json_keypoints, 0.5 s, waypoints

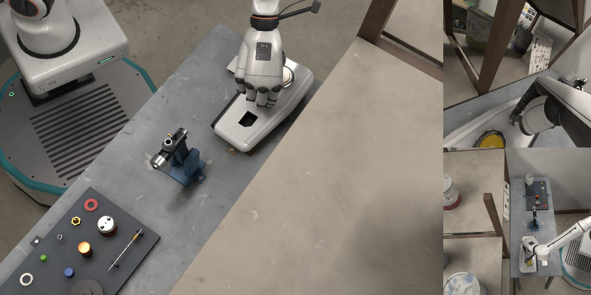R 572 384 77, 9 7 -99, 79 -61 3, 0, tips 21 58 176, 23 75 179, 9 62 96, -14 59 86, -30 57 78. Camera 1078 -128 1198, -36 27 -89, 51 86 5
{"arm": {"points": [561.0, 375.4, 196.0, 564.0, 389.7, 76.5, 579.9, 377.5, 77.1], "thumb": [20.6, 57.6, 176.1], "index": [23.3, 74.7, 178.8], "middle": [9.0, 61.9, 96.2], "ring": [-14.0, 58.7, 85.9], "little": [-30.2, 57.3, 77.8]}}

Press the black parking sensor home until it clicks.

{"arm": {"points": [561.2, 376.3, 193.9, 563.2, 389.6, 74.2, 579.0, 377.3, 74.8], "thumb": [22.1, 55.4, 175.8], "index": [24.2, 73.9, 177.8], "middle": [9.0, 62.1, 93.3], "ring": [-14.0, 58.5, 83.3], "little": [-30.2, 57.5, 75.8]}}
